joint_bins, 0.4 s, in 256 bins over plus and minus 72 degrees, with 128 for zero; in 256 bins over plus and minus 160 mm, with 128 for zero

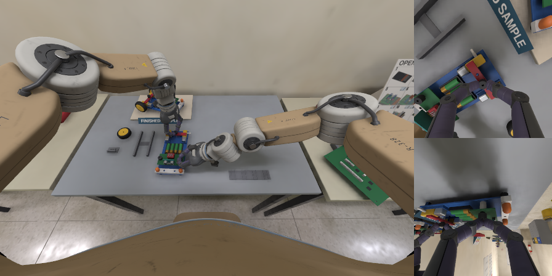R joints 77 9 -109 99 -21 -25 -1, 358 105 867, 23 69 -69, -95 31 0, 0, tips 0 -8 145, 0 8 145. L joints 96 -3 -128 52 -61 27 -64, 495 145 864, 0 0 -100, 83 -55 1, 9, tips 0 13 145, 0 -13 146. Torso joints 514. Base. Head 0 54. Camera 94 0 1373, 58 0 -81, 0 -100 0

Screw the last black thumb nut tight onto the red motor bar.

128 128 128 128 129 128 128 0 128 127 128 128 130 129 128 128 129 128 128 127 130 0 128 128 128 128 128 128 128 128 128 128 128 128
